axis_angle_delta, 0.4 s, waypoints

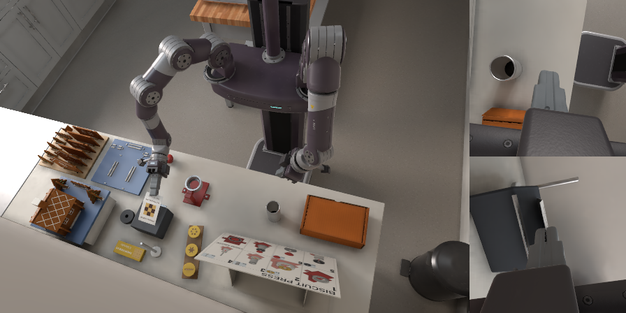R 566 -307 962, 95 25 -17, 17 0 98, 0. L 402 161 1084, 2 -49 -87, -100 -1 -2, 0. Base. Camera 826 314 2050, -40 -29 -87, -34 93 -16

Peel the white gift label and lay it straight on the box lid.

right position: -3.1 4.2 4.9; rotation: -0.41 0.59 -0.70 0.8; gripper: 0.0
left position: -0.1 0.0 0.0; rotation: -0.56 -0.80 0.23 0.1
base: 0.0 0.0 0.0
